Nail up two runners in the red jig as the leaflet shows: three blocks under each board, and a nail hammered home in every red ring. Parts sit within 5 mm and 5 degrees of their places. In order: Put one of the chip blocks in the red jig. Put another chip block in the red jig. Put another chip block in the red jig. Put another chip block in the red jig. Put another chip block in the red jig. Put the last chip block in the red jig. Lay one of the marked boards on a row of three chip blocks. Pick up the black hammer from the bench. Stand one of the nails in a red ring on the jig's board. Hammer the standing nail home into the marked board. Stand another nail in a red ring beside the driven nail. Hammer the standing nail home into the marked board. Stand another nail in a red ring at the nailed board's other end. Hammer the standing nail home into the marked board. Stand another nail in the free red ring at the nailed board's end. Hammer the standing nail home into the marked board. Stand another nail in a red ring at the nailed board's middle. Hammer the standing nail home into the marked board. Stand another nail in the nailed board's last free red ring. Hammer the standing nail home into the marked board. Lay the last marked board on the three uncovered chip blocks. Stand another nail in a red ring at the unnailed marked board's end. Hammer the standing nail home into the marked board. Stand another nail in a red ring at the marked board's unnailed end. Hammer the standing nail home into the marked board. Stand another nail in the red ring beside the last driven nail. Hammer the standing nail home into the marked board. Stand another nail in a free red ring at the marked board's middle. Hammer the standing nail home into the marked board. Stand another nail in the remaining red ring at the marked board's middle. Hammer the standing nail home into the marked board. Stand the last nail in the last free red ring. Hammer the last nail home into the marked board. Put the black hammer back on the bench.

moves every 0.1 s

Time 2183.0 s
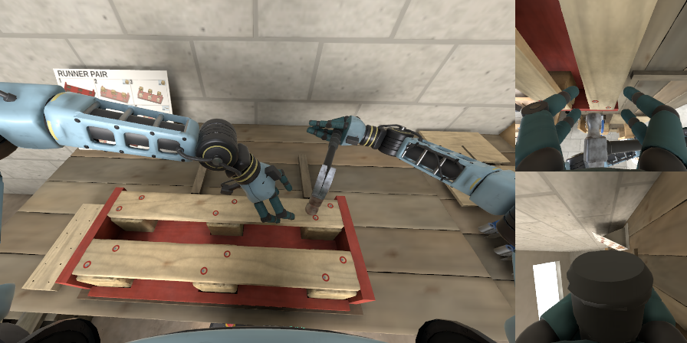C551 R544587371406500535497600493000t519523627i519533641m481515640r481489640e611565280 L515597307557582498503500600059t519538631i519462631m481462631r481538631e412529292 E500550

R498487499e499489502 L499488499e501488500
R499478499494500500500m500486497e499480502 L499479499e500480500
R499470498m500485497e499472502 L499471498e499475500
R499465498m500485497e500468502 L499467498e499473500
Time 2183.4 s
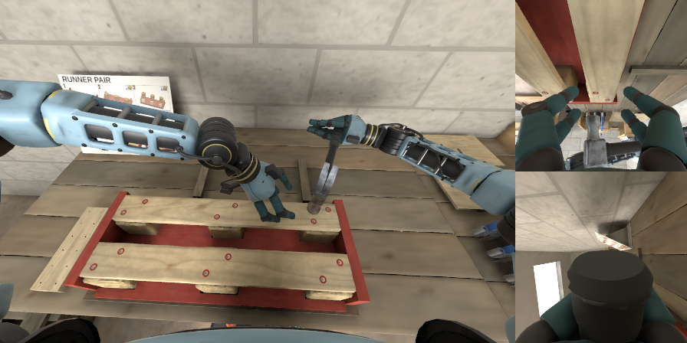C551 R544586371406500535497600492000t518523627i519533641m481514640r481489640e611566279 L515596307557582499503500600059t519538631i519462631m481462631r481538631e412530292 E500550

R498466498m500486497e499469502 L499468498e499473500
R498469498m500485496e499470503 L499470499e500473500
R499474498e498473503 L499475499e500475501
R499481499e497477504 L499483499e501479502
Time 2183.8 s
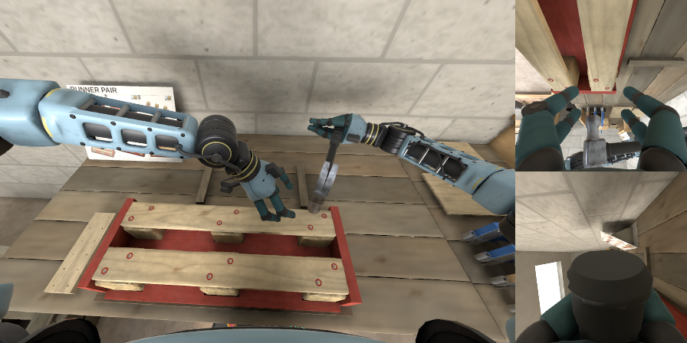C551 R544586371406500535497600492000t518523627i519533641m481509639r481489640e612565279 L515596308557582499503500600059t519538631i519462631m481462631r481538631e411529292 E500550

Re497487504 Le501489502
Rt500532463m500489497
Rm500489497
Rm500489497
